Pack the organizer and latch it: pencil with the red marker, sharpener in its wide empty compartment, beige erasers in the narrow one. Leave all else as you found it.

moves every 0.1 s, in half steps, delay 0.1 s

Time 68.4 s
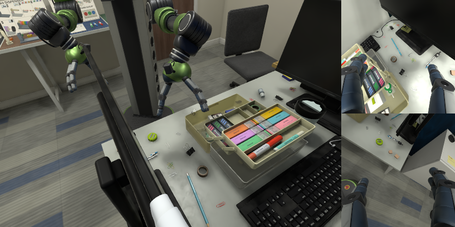C543 R418589395529578445455461420126t500425646i512574647m488574647e374547495 L503590352507575434408530525126t500575645i512426647m488426647e487545466

R499498502 L499498502
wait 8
R494502504499500502500t500501500i500499500m500499500 L495502506500502500500
R469514510495496511500t500509500i500491500m500491500 L472524527504508495500
R442528517490492522500t500512500i500488500m500488500 L449552549508516493500
R419538525489488530500t500511500i500489500m500489500 L428572571512524488500
R410540529489486534500t500510499i500490499m500490499 L421580583512528488500
R407542535492484538500t500511500i500489500m500489500 L422582590515530487500
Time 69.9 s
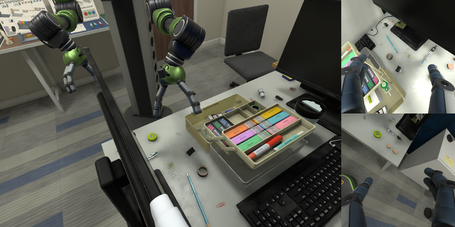C543 R411593396524578443461454420109t500436646i512562647m488562647e373548499 L497596357505577436411532532126t500575645i512426647m488426647e485546470

R407540537493484539500t500511500i500489500m500489500 L424582595515530487500
R409538540496484538500t500512500i500488500m500488500 L429580599517530488500
R409536542498484539500t500511497i500489496m500489496 L433576604515532487500
R410532547501482538500t500511493i500489492m500489492 L438574608515532487500
R411530552502482538500t500512486i500487485m500487485 L441570611515532487500
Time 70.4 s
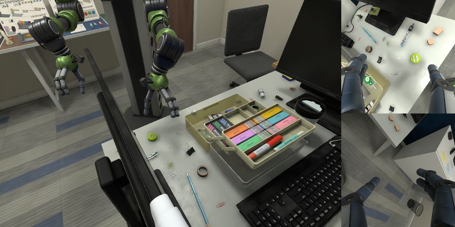C543 R392601403511580441483443420075t500453645i512545646m488545646e371548507 L482612375500583444423535553126t500575645i512426647m488426647e481548482

R413526555505480537500t500512486i500488487m500488487 L445568616517534488500
R415524556507482538500t500511491i500489492m500489492 L451566618517534488500
R416522559509482537500t500511496i500490497m500490497 L455564623516534490500
R420520560510482535500t500510499i500489499m500489499 L461562625516536490500
R420518565513480534500t500506499i500495499m500495499 L466558627516536490500
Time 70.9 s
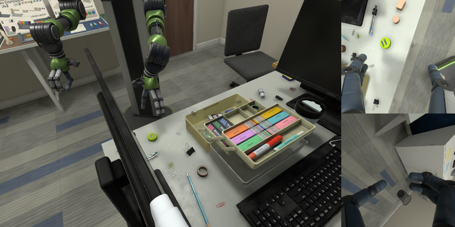C543 R375606413498583444508444417039t500471630i512527631m488527631e371548516 L471626398495588453440535572126t500575645i512426647m488426647e479548494

R424514566515480535500t500506500i500495500m500495500 L472554630517536488500
R425512569517482534500t500502499i500499500m500499500 L479550633515536487500
R426508572518482532500t500507496i500495498m500495498 L485548636517538488500
R429506573521482531500t500502499i500498499m500498499 L492544639517538488500
R430502576521482531500t500506497i500495498m500495498 L498540640516538490500
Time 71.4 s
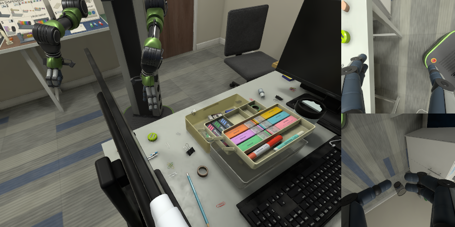C543 R359610426486586451531457415023t500480629i512520630m488520630e371547524 L465637423493593465463530588126t500575645i512426647m488426647e481547507

R432500577524484530500t500499501i500500501m500500501 L506536641516538490500
R436498579524484530500t500504499i500497499m500497499 L513532640516540490500
R438494579526484529500t500498503i500501502m500501502 L520528641518540489500
R441492581527484528500t500498502i500501501m500501501 L526524641518540489500
R442488579529486528500 L533520640518540489500
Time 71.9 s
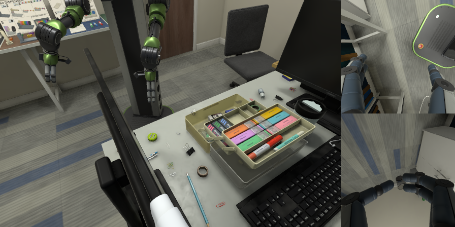C543 R345610441474589462549478415015t500484628i512516629m488516629e372546532 L466645451492597477490522597126t500575645i512426647m488426647e485543520

R444488580530488527500 L539518636518540489500
R448484582530488527500 L546514635518540489500
R451482579529490524500 L549510625518538489500
R467486558523492517500 L537504592512528492500
R481492533 L523502552509516495500
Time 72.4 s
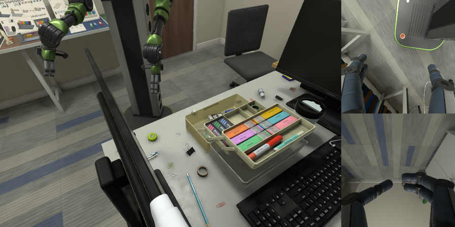C543 R333607457461589476558504419019t500481629i512518630m488518630e374543540 L473648479495599491518509598126t500575645i512426647m488426647e492538531

hold
hold
hold
L500500500500500500500
B501501502
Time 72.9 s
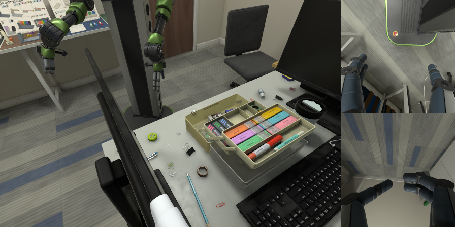C543 R331606461457588481559511420019t500481629i512518630m488518630e375543542 L476649485496600495525505597126t500575645i512426647m488426647e495536533

B505506510
B510512521
B515519532
B519526542
B524532552
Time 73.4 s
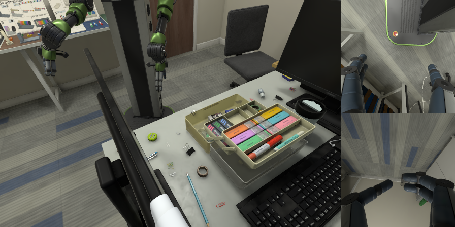C543 R337606452459588478563511424019t500481629i512518630m488518630e377543534 L481648484497600495520506598126t500575645i512426647m488426647e497536532

B528537561
L503500499 B530542568
B532546574
B534548578
B535550581
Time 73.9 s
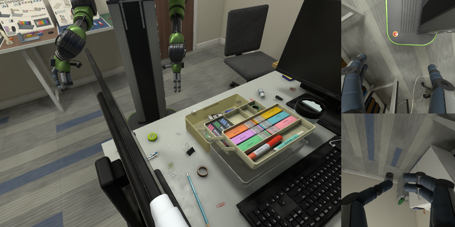C543 R373606416464588470579511440019t500481629i512518630m488518630e393543505 L505649479498600494497505600126t500575645i512426647m488426647e510536530

B536551583
B536551583
B535550581
R501498503 B533548577
B532544573
